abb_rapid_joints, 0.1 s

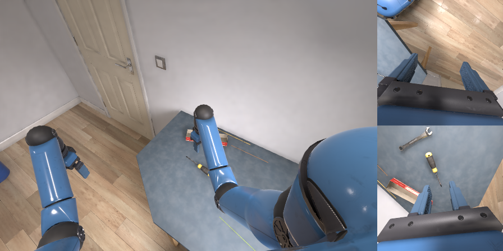R joints 11 20 95 0 -115 -25, 535 -301 274, 0 0 -100, -25 97 1, 40. L joints 3 34 80 -1 -114 -43, 617 241 321, -1 1 -100, 64 77 0, 94. Torso joints 845. Base. Head -25 48. Camera 102 -34 989, 61 -28 -74, -42 -91 0
T_ROB_R: MoveAbsJ [10.7,19.9,94.5,0.3,-114.5,-24.9], vmax, fine, tool0;
T_ROB_R: g_MoveTo 40.3;
T_ROB_L: MoveAbsJ [2.6,33.9,80.2,-0.5,-114.4,-42.8], vmax, fine, tool0;
T_ROB_L: g_MoveTo 94.0;
Set_torso [845.0];
Set_base [0.0,0.0,0.0];
Set_head [-25.1,47.9];

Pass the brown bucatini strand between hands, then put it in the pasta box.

T_ROB_R: MoveAbsJ [17.2,21.2,93.2,0.2,-114.4,-34.0], vmax, fine, tool0;
T_ROB_L: MoveAbsJ [-2.5,36.7,77.6,0.0,-114.3,-44.5], vmax, fine, tool0;
Set_base [0.0,0.1,0.0];
